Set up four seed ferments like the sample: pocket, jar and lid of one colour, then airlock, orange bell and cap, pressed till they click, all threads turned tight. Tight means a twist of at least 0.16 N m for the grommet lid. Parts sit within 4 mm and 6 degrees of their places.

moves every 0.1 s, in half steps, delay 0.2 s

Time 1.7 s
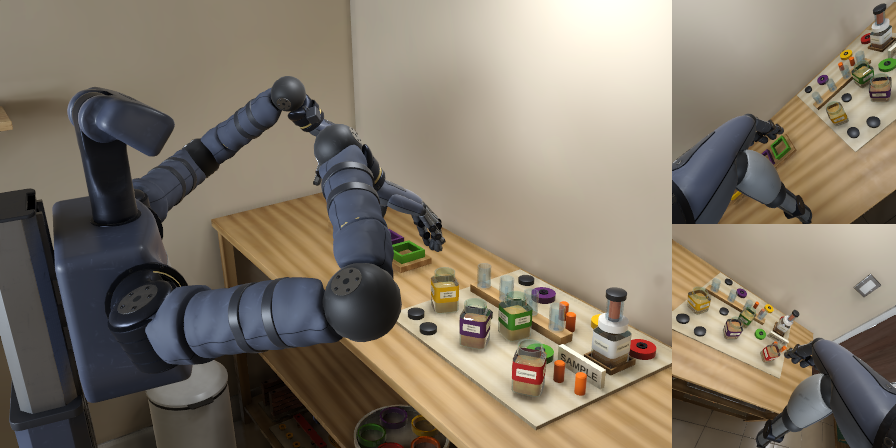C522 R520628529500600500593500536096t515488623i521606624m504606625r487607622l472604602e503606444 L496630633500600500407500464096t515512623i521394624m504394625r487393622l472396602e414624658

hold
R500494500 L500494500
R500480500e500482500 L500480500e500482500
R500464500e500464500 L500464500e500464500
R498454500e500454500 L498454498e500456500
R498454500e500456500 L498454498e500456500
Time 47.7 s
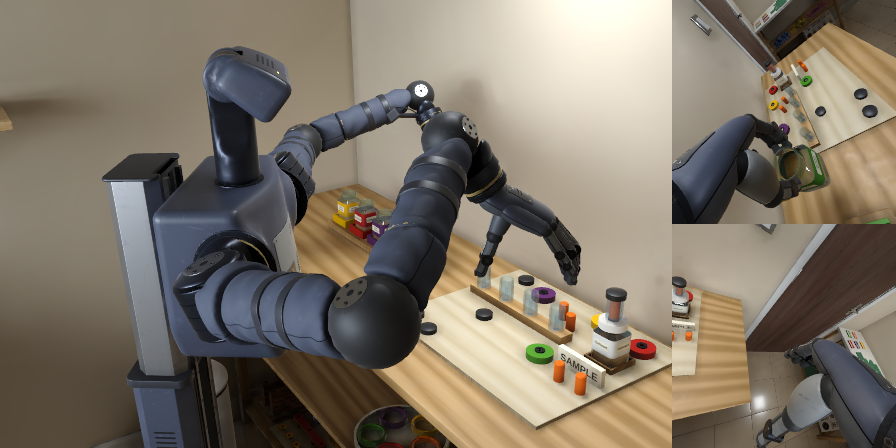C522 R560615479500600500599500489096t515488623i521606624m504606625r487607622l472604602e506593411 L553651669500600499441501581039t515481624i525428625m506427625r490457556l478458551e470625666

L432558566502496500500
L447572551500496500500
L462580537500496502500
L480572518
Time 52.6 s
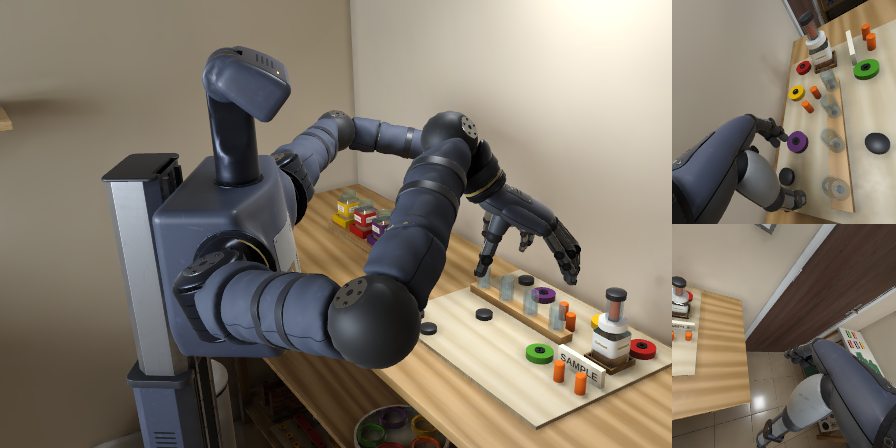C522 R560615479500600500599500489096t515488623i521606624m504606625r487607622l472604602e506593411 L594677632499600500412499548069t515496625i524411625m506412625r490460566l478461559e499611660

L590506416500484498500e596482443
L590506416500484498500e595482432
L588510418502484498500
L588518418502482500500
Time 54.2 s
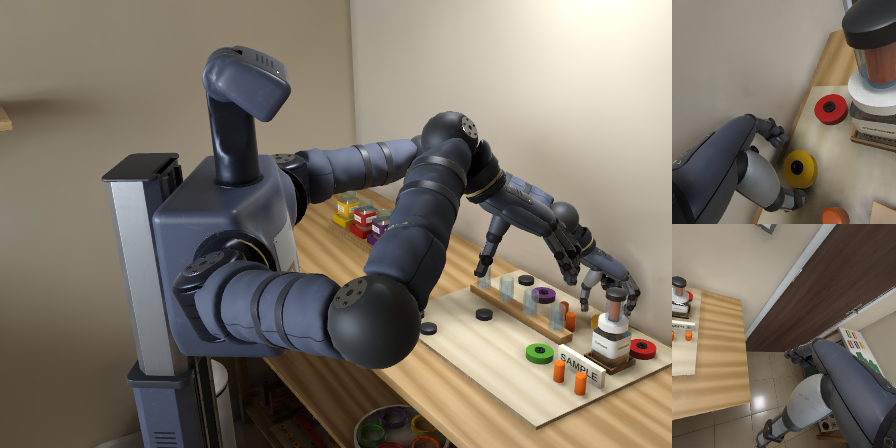C522 R560615479500600500599500489096t515488623i521606624m504606625r487607622l472604602e506593411 L634699594500600500402500520067t515495625i524413625m506412625r490460566l478461559e541618621

L502530500t500496500i500505500m500505500
L500524500t499496500i500505500m500505500
L500514502t499496500i500505500m500505500
L500506500t500496500i500505500m500505500
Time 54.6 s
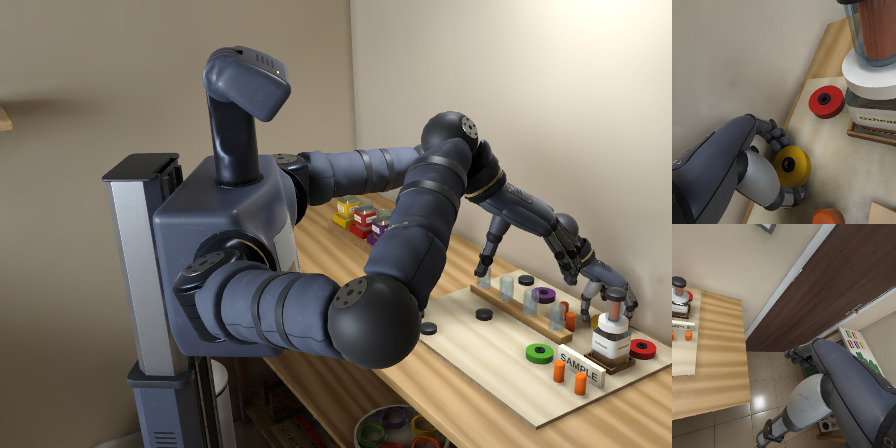C522 R560615479500600500599500488096t515488623i521606624m504606625r487607622l472604602e506593411 L635705594500600500402500520057t516490625i524419625m506418625r490460566l478461559e542622619

L500502500t500496500i500505500m500505500
Lt500499500i500501500m501500500
Lt501488499i499504500m500504499r500500499l501500499
Lt502477496i499509498m500509497r500500497l501500497
Lt502470493i499514497m499513496
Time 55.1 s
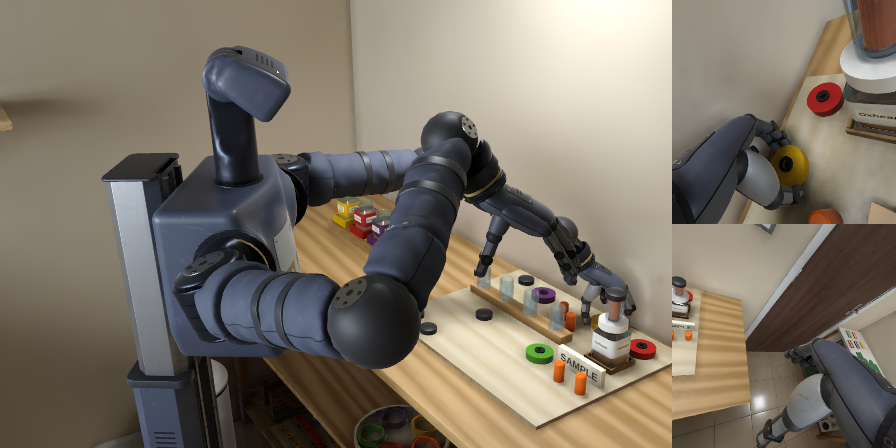C522 R560615479500600500599500488096t515488623i521606624m504606625r487607622l472604602e506593411 L635707594500600500402500520051t515489625i524423625m506423625r490460566l478461559e542624619

Lt502472494r500500497l500500497
Lt502471493i498516497m500516496r500500497l500500498
L500488500r500500497l500500498
L498466502r500500497l501499498
L489438511
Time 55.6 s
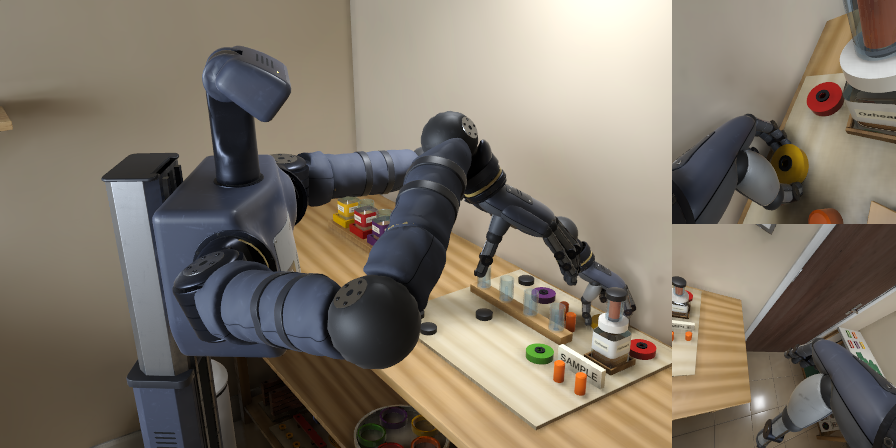C522 R560615479500600500599500488096t515488623i521606624m504606625r487607622l472604602e506593411 L634707594500600500402500520047t515486624i524423625m506423625r490460561l479460555e542623619

L472418523r500499497l500499498
L452418542500496500500e451444576
L430432560498488500500e435462590
L417450571498476502500r499499499l500499499e421470591
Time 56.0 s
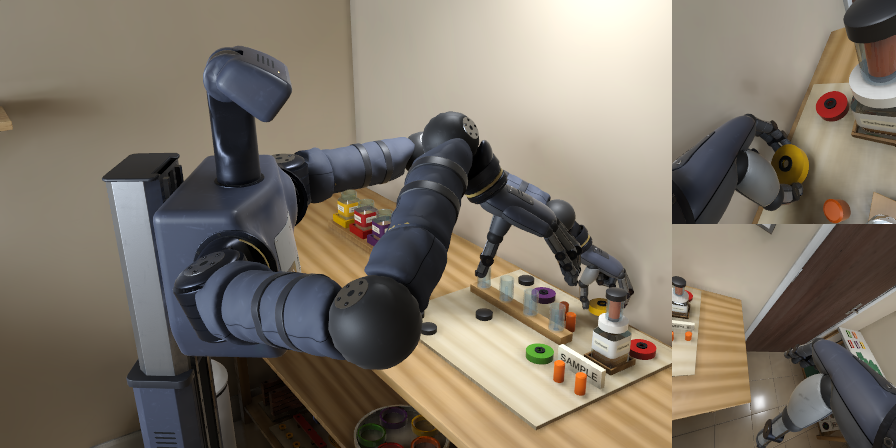C522 R560615479500600500599500489096t515488623i521606624m504606625r487607622l472604602e506593411 L631693597500600501402500520047t515486624i524424625m507423625r490459558l479459553e536612630

L410468578500464502500e416488585
L410478580500458502500e413500576
L408482580500454500500r500499499l500500499
L408482580500454500500
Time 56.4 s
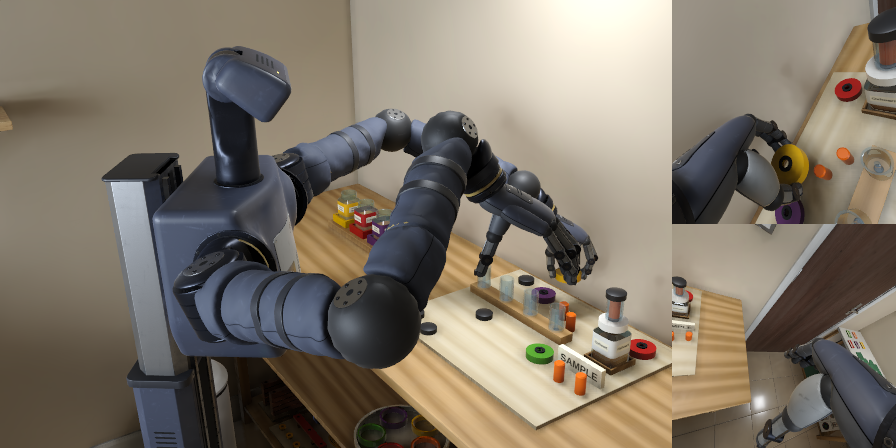C522 R560615479500600500599500489096t515488623i521606624m504606625r487607622l472604602e506593411 L615684611500600500400500503047t515486624i524424625m507423625r490458557l478458552e523609645

L408486582500454502500
L408486582500454502500
L410486584500454502500
L412486584500454502500
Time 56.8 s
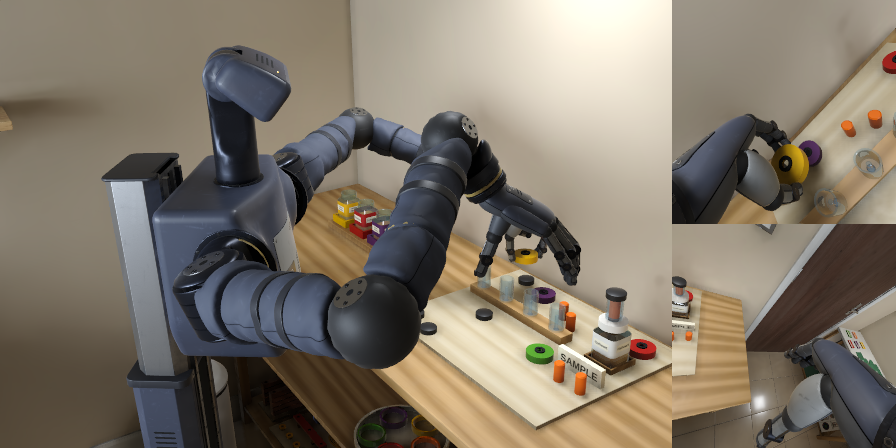C522 R560615479500600500599500489096t515488623i521606624m504606625r487607622l472604602e506593411 L593679630501600500406501466047t515486624i524424625m507423625r490458556l478458551e498612660

L412486586500456502500
L411484588502456502500
L413486590502454504500e421532507
L417486591500454504500e425538503
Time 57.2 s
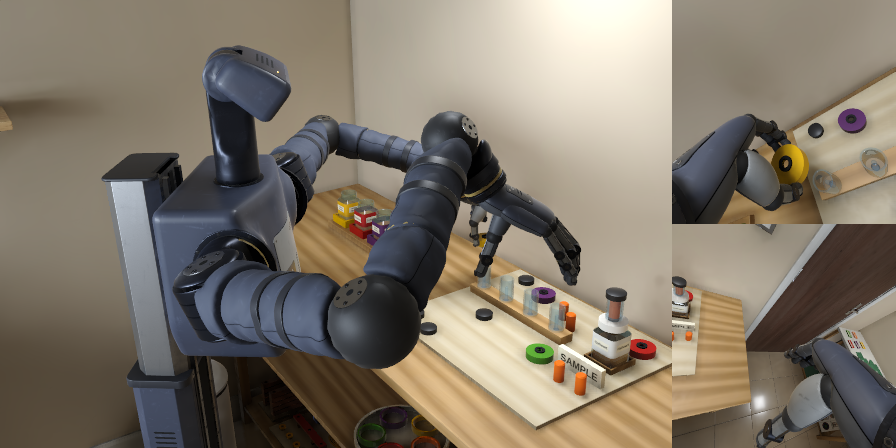C522 R560615479500600500599500489096t515488623i521606624m504606625r487607622l472604602e506593411 L575676648501600500422501437047t515486624i524424625m507423625r490458556l478458551e478618665

L419486591500454502500
L419486593500454502500
L419484595500454502500
L423484595500454502500
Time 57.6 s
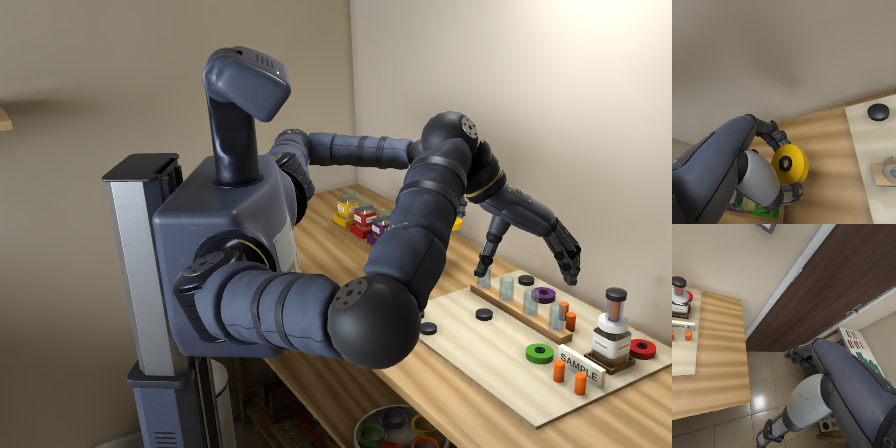C522 R560615479500600500599500488096t515488623i521606624m504606625r487607622l472604602e506593411 L557673668501600500448500414047t515486624i524424625m507424625r490458556l478458551e463625665

L425484595502456502500
L427484598502456502500e469516493
L429484598500454500500e476514494
L431484598500454500500e484512495
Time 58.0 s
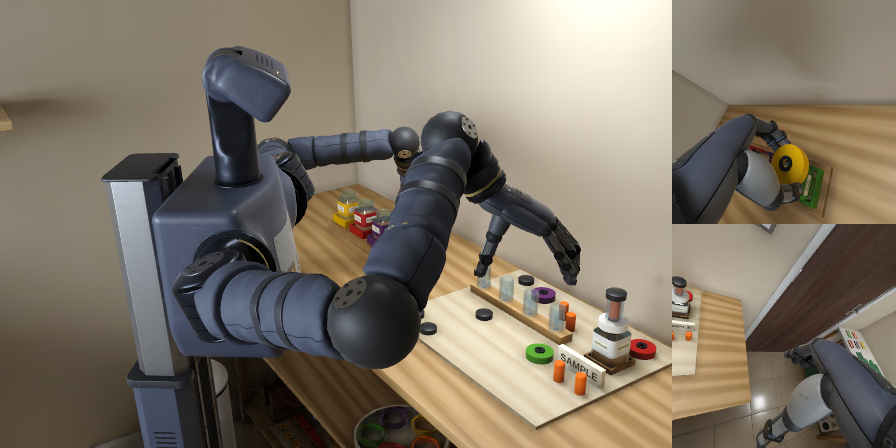C522 R560615479500600500599500489096t515488623i521606624m504606625r487607622l472604602e506594411 L540669689500600500479500402047t515486624i524424625m507424625r490458556l478458551e453629664

L430484600502456502500
L432484600502456502500
L434484600502456500500
L434484600502456500500
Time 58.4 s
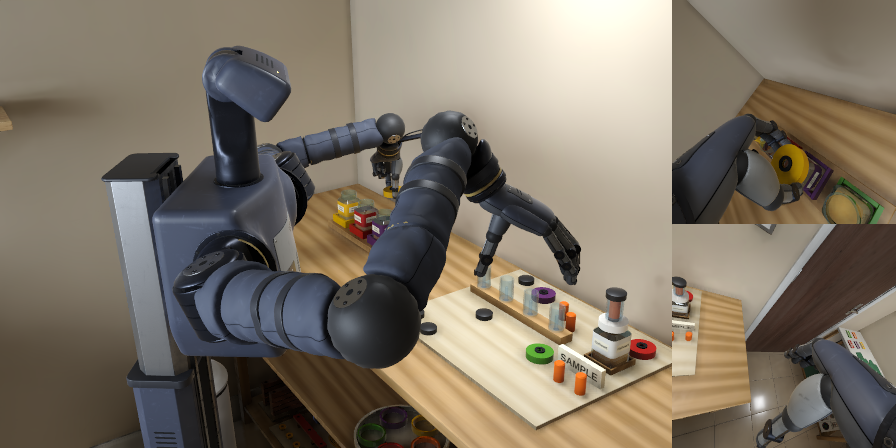C522 R560615479500600500599500489096t515488623i521606624m504606625r487607622l472604602e506593411 L525666710500600500513500401047t515486624i524424625m507424625r490458556l478458551e452630663

L434484602502454500500
L434492602500454500500
L436504601502456500500e555482511
L444526589502458502500
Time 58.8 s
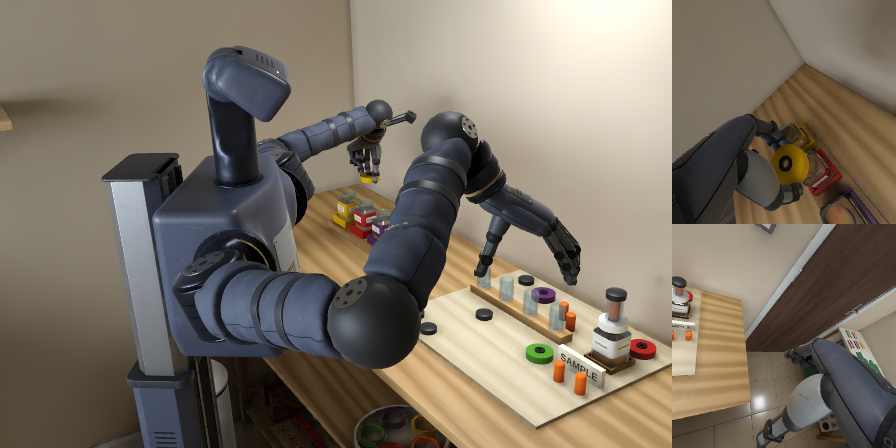C522 R560615479500600500599500489096t515488623i521606624m504606625r487607622l472604602e506593411 L511663732501600499546499411047t515486624i524424625m507424625r490458556l478458551e457626665

L457556570502460502500
L471568548502466502500
L486560525504478500500t501470494m499515496
L497540510504488500500
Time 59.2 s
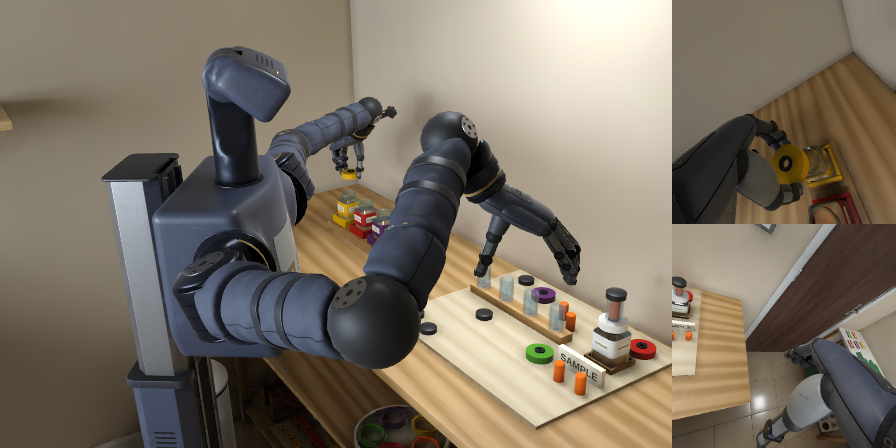C522 R560615479500600500599500488096t515488623i521606624m504606625r487607622l472604602e506593411 L499671750500600498571499429047t515486624i524424625m507424625r490458556l478458551e472621666

L500518502
hold
hold
hold
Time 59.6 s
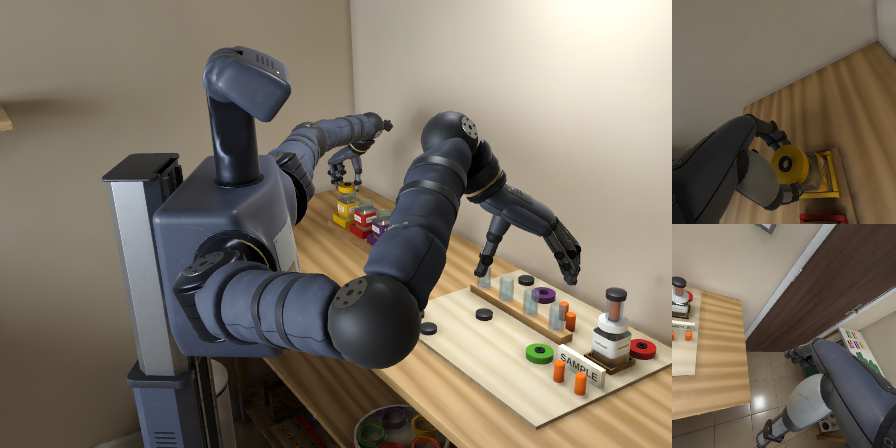C522 R560615479500600500599500488096t515488623i521606624m504606625r487607622l472604602e506593411 L498679752500600500576500435047t514486624i524424625m506424625r490458556l478458551e477620665

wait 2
L500504498
L502508498
L502510500
L502510500
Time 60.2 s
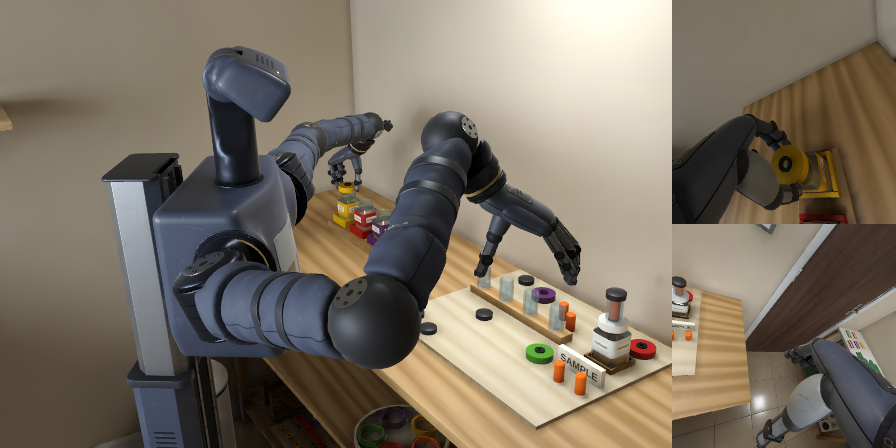C522 R560615479500600500599500489096t515488623i521606624m504606625r487607622l472604602e506593411 L498679752500600500576500435047t514486624i524424625m506424625r490458556l478458551e477620666

L498510500
L498510500
L500510500
L500510500
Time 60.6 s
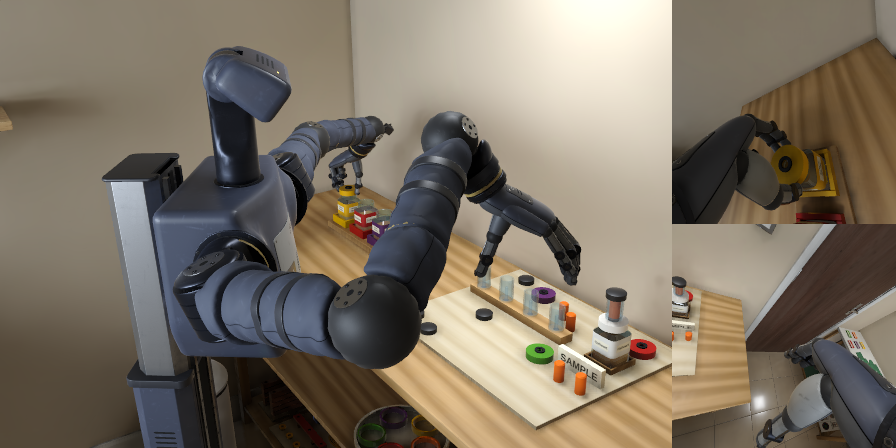C522 R560615479500600500599500489096t515488623i521606624m504606625r487607622l472604602e506593411 L499682752500600500576500435047t514486624i524424625m506424625r490458556l478458551e479619665

L500508500
L500500500
hold
hold
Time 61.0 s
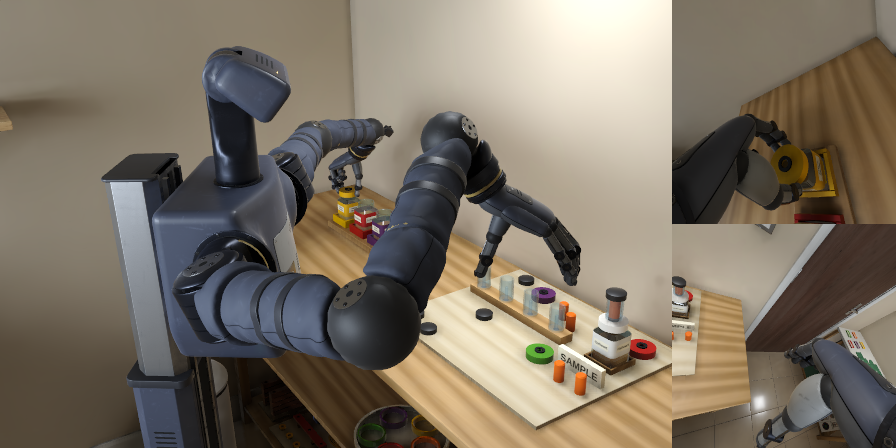C522 R560615478500600500599500488096t515488623i521606624m504606625r487607622l472604602e506593411 L499682752500600500576500435047t514486624i524424625m506424625r490458556l478458551e480619665

hold
hold
hold
L500504498500522500500
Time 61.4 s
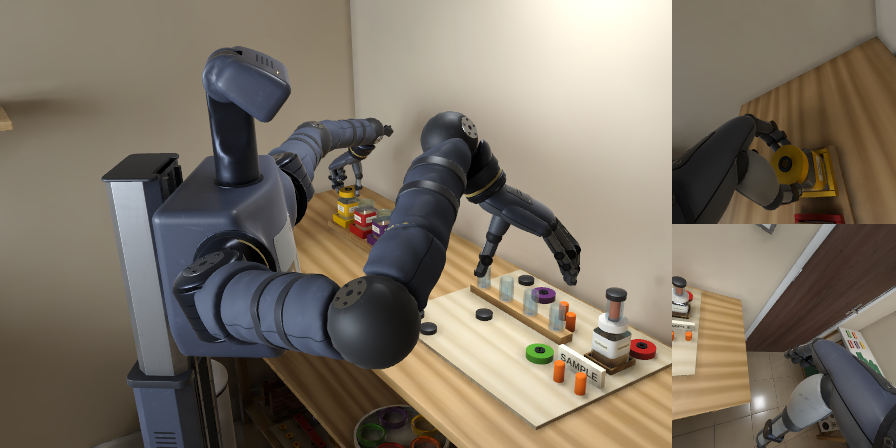C522 R560615479500600500599500488096t515488623i521606624m504606625r487607622l472604602e506593411 L499682752500600500576500435047t514486624i524424625m506424625r490458556l478458551e479619665

L500504498500546500500
L500504500500570498500
L500506502500590498500
L502504500500600498500
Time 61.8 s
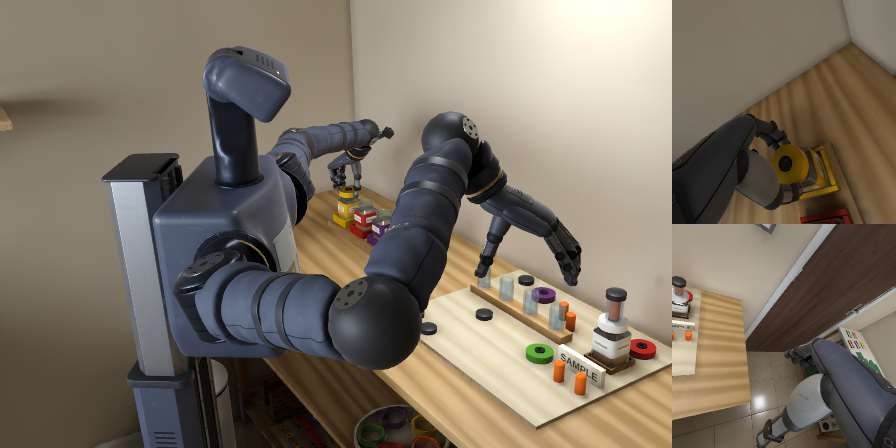C522 R560615479500600500599500489096t515488623i521606624m504606625r487607622l472604602e506593411 L499683752500600500553500415047t515486624i524424625m506424625r490458556l478458551e464625666

L502504500500602500500
L502504500500594500500
L502504500500586500500
L500504500500580498500
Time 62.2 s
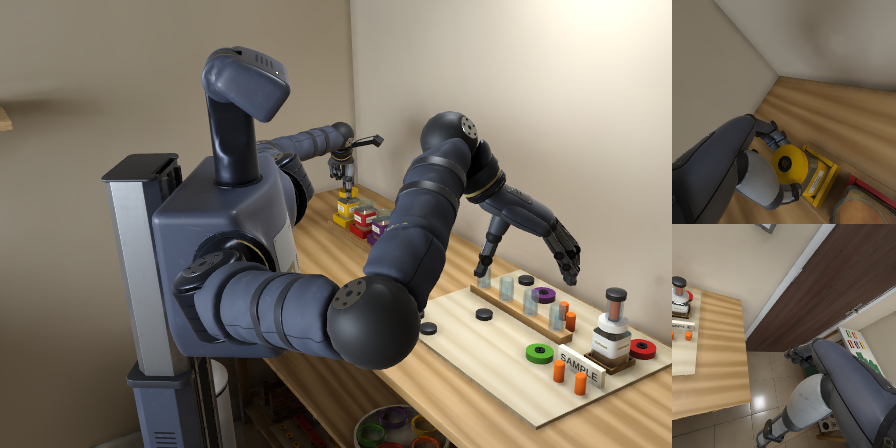C522 R560615479500600500599500489096t515488623i521606624m504606625r487607622l472604602e506593411 L499683752500600499484499401047t514486624i523424625m506424625r490458556l478458551e448629663

L500504498500578498500
L500504498500576498500
L502502498502556498500
L502502500502526500500
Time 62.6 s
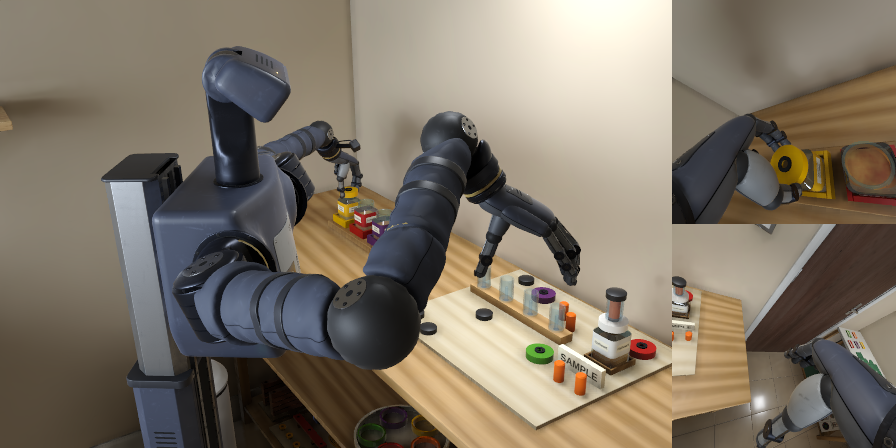C522 R560615479500600500599500489096t515488623i521606624m504606625r487607622l472604602e506593411 L499683751500600500433500426047t514486624i523424625m506424625r490458556l478458551e451632663

L502502500500508500500t504470493i499514497
hold
hold
L500500500
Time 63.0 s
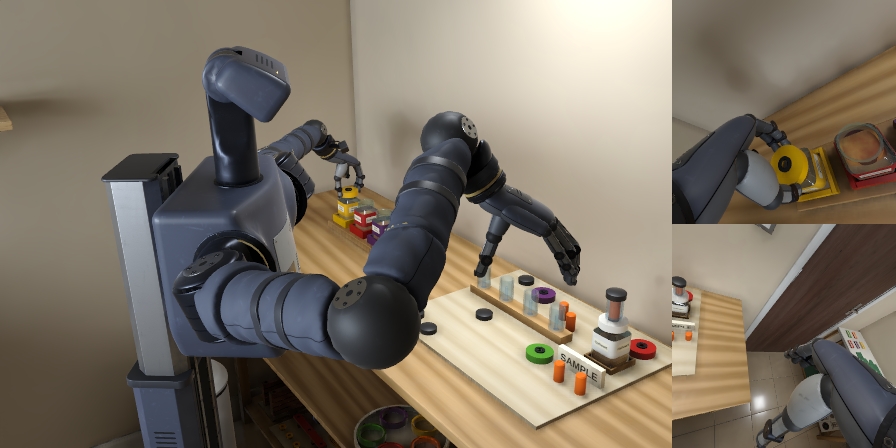C522 R560615479500600500599500489096t515488623i521606624m504606625r487607622l472604602e506593411 L499683751500600500425500434047t514486624i524424625m506424625r490458556l478458551e453632663

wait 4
L502502500t502483498i499508499m500509498
L502504498500498500500t500498500i500501500m500501500
L500502498500492500500t500501500i500499500m500499500
L500502500500482500500t501502500i500497500m500497500
L500504500500460500500t501503500i500496500m500496500
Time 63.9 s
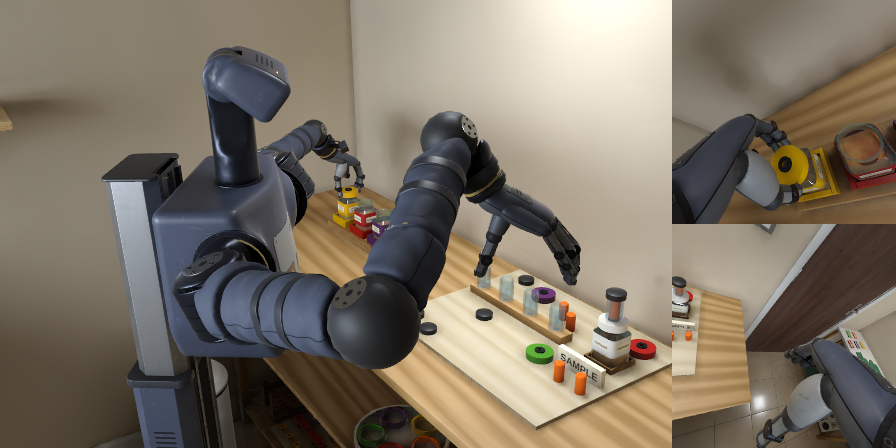C522 R560615479500600500599500488096t515488623i521606624m504606625r487607622l472604602e506593411 L500683751500600500425500434049t514487624i524424625m506423625r490458556l478458551e453632663

L498502500500438500500t501505500i500493500m500493500r500501502l500501501e465496493
L498498500500428500500i500494500r500501504l500501504
L500498500500424500500t501501500l500501503
L502500500500420500500m501499500r500501506l501501505
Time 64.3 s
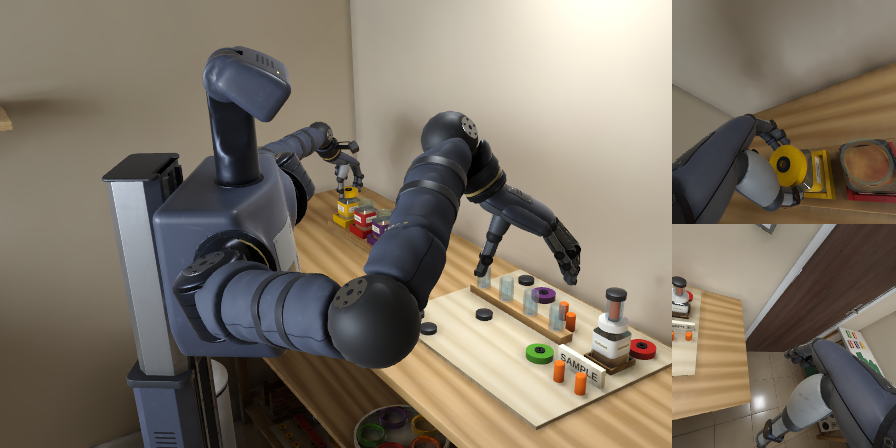C522 R560615479500600500599500488096t515488623i521606624m504606625r487607622l472604602e506593411 L499683751500600500452500412060t514492624i524418625m506417625r490458557l478459551e446631662

L500500500500414500500e535484511
L498500500500404498500t500499500r500501505l500500503
L500500500500398498500r500500502l500500502
L500500498498398500500r500500502
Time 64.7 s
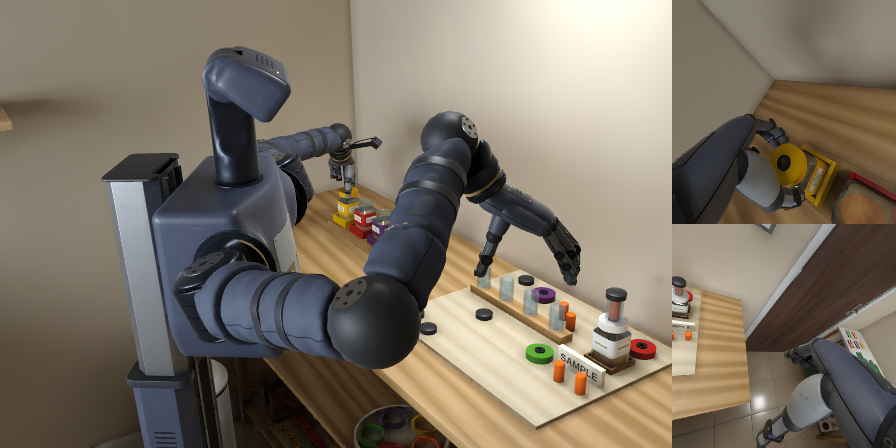C522 R560615479500600500599500488096t515488623i521606624m504606625r487607622l472604602e506593411 L499683751500600500511500401062t515492624i524415625m506415625r490460564l478460557e453627664

L500496498500424500500
L502494500500462500500l501500501
hold
hold
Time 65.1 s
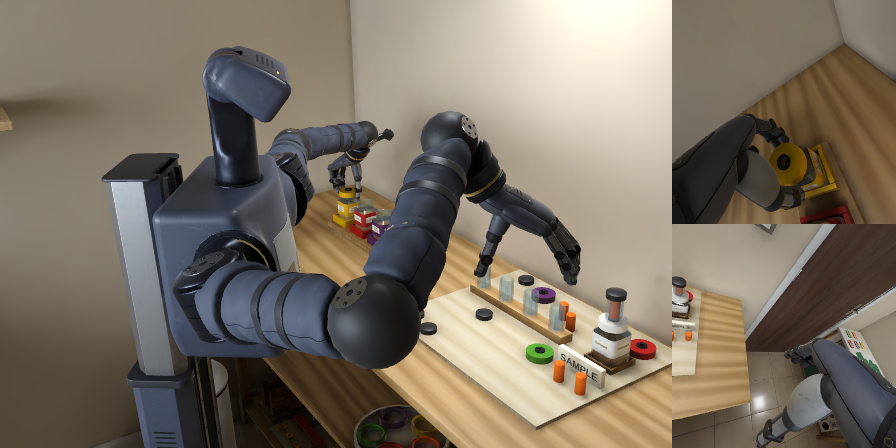C522 R561615479500600500599500488096t515488623i521606624m504606625r487607622l472604602e506593411 L499683751500600501567500426062t515492624i524415625m507415625r490460566l478460559e471622666

Ll500501501
hold
hold
hold
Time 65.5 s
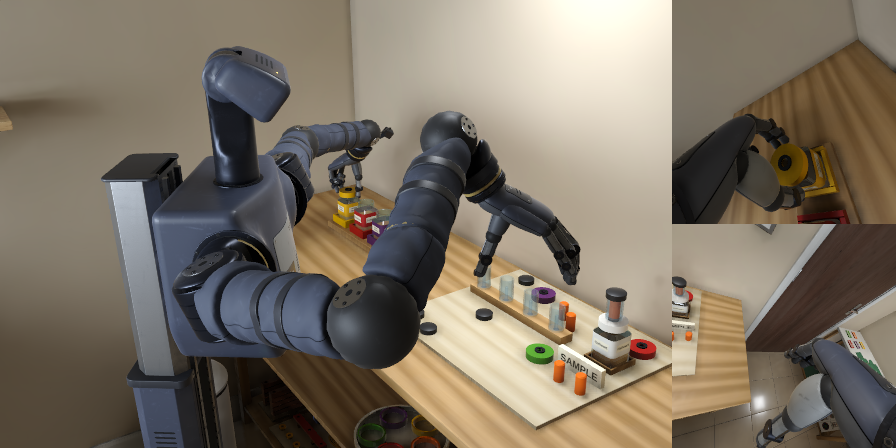C522 R560615479500600500599500489096t515488623i521606624m504606625r487607622l472604602e506593411 L499683751500600500568500427062t515492624i524415625m507415625r490460566l479461559e472622666

L500500500
hold
hold
Lt500495500i500505500m500505500
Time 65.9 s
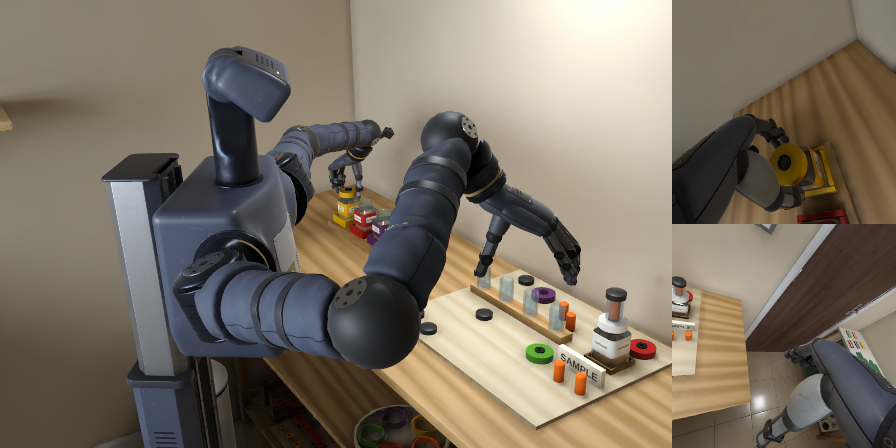C522 R560615479500600500599500488096t515488623i521606624m504606625r487607622l472604602e506593411 L499683751500600500568500427062t515492624i524415625m507415625r490460566l479461560e472622666

Lt500494500i500507500m500507500
Lt500492500i500504500m500504500r500500499l500500499
Lt500497500i500503500m500503500r500500499
hold
Lt501487498i499507499m500507498r500500499l501499499
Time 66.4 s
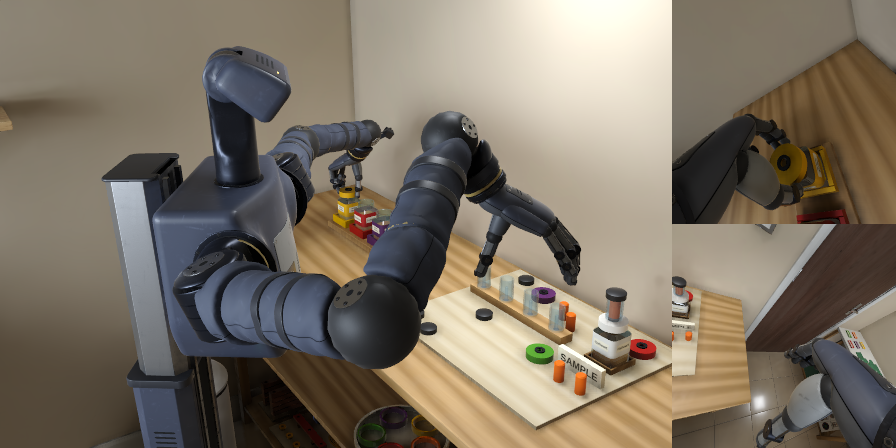C522 R560615479500600500599500489096t515488623i521606624m504606625r487607622l472604602e506593411 L499683751500600500568500427051t515486624i524421625m507420625r490460565l478461559e472621666

Lt501476495i499512498m499512497r500500497l501499497
Lt502472494i499514498m499514497
L500500498500506500500r500500497l500500498
L500500498500526500500t502472493i499516497m500516496r500500497l500500498
L500502500500550500500l500500498
L498502500500572500500r500500497l501499498
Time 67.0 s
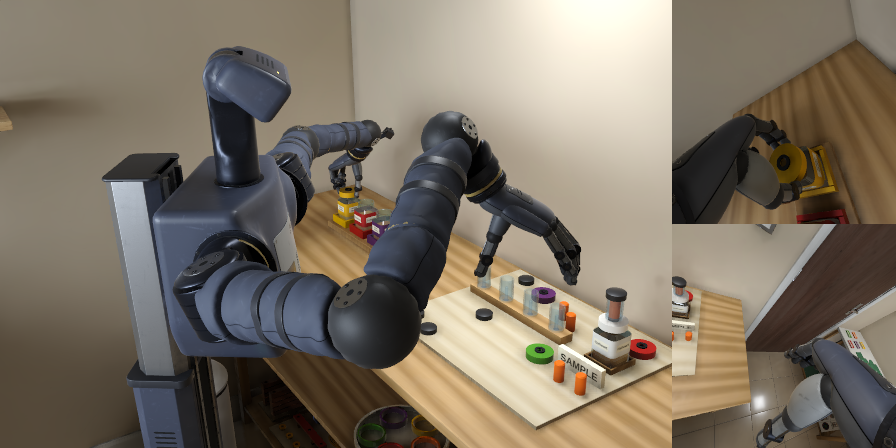C522 R560615479500600500599500489096t515488623i521606624m504606625r487607622l472604602e506593411 L499683751500600500565500424047t516484624i524422625m506421625r490460562l479460556e468623666

L498502498500586500500
L498502498500592500500i498515498r500499497l500499498
L498502498500592498500
L498502498500586498500
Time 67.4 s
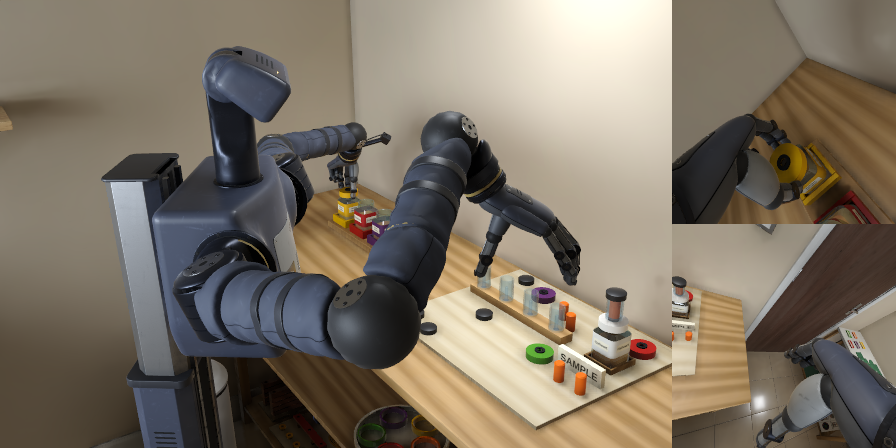C522 R560615479500600500599500489096t515488623i521606624m504606625r487607622l472604602e506593411 L499683751500600500516500401047t516484624i524422625m506421625r490460559l479459554e451627664

L498502498500578500500t501472493i498516497r499499499l500499498
L498502500500574500500
L500502500500574500500
L498502500500568500500t500472493r500499499
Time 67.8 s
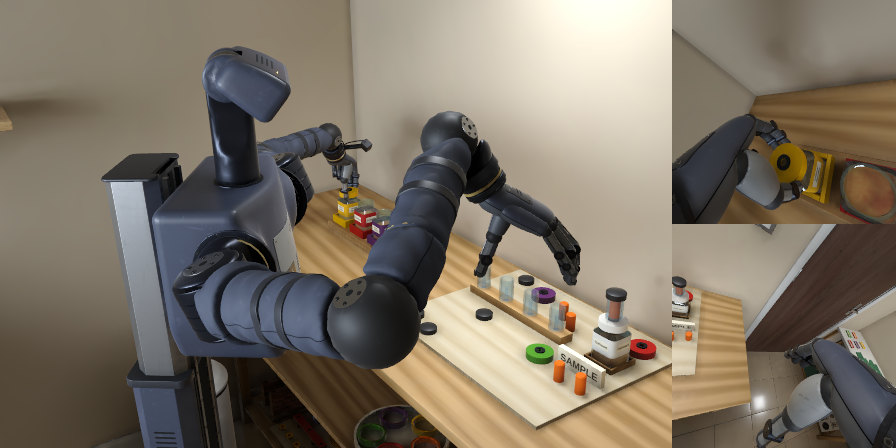C522 R560615479500600500599500488096t515488623i521606624m504606625r487607622l472604602e506593411 L499683751499600500456500410047t516484624i524422625m506421625r490459557l478458551e446630662

L500500498500542498500
L500500498500516500500
hold
hold
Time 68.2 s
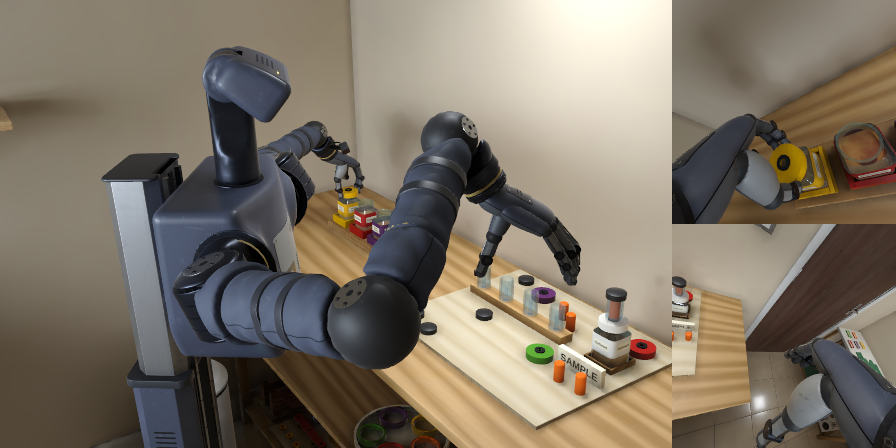C522 R560615479500600500599500489096t515488623i521606624m504606625r487607622l472604602e506593411 L499684751500600500425500434047t515484624i523423625m506422625r490458556l478458551e452632663

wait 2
Lt501486498i499508499m500508498
L498500500500498500500t501500500i500500501m500501500
L500500500500492500500t500501500i500498500m500499500
L500500500500482500500t500502500i500497500m500497500
L498500500500460500500t500503500i500496500m500496500
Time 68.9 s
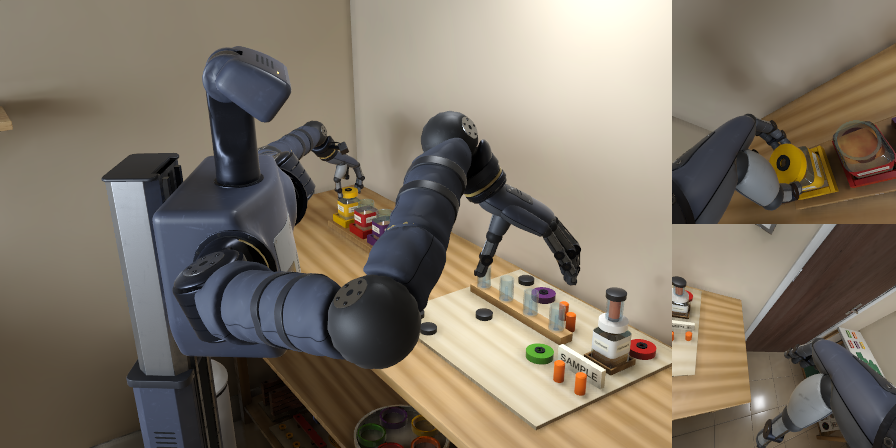C522 R560615479500600500599500488096t515488623i521606624m504606625r487607622l472604602e506593411 L499684751500600500425500434049t515485624i523422626m506421625r490458556l478458551e452632663

L500500500500440500500t500507500i500494500m500493500r500501502l500501501
L500500500500428500500t500506500m500496500r500503503l501502505e480488496
L502498500500424498500t501503500i500498500m500499500r500501506l500501504
L502498502500420498500r500501504l501502504
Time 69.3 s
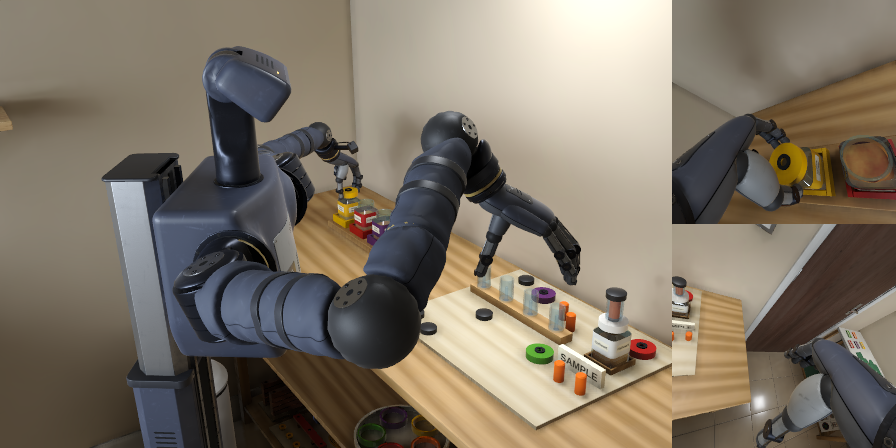C522 R560615479500600500599500489096t515488623i521606624m504606625r487607622l472604602e506593411 L499684751499600500452500412061t514491624i524416626m506415625r490458557l478459551e446630662

L502500502500414500500r500500503l500501504
L500498500500404500500t500499500r500500502l501501504
L500498500500398500500r500500502l500500503
L500500500500398500500r500500502
